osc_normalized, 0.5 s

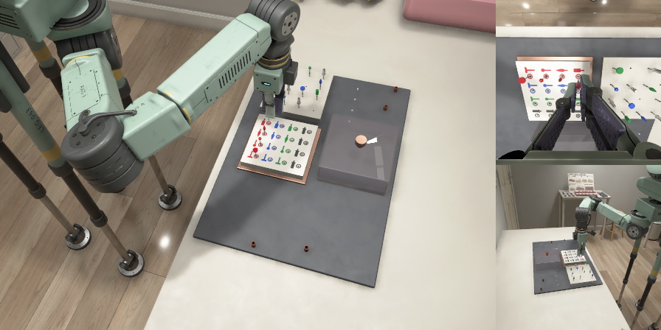R 601 70 864, -3 -1 -100, -10 100 0, 5. Base. Camera 856 -525 1628, -27 48 -83, 92 40 -6

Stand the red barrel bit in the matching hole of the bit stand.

[0.000, -0.001, -0.066, 0.000, 0.000, 0.000, 1.00, 0.000, 0.000, 0.000]
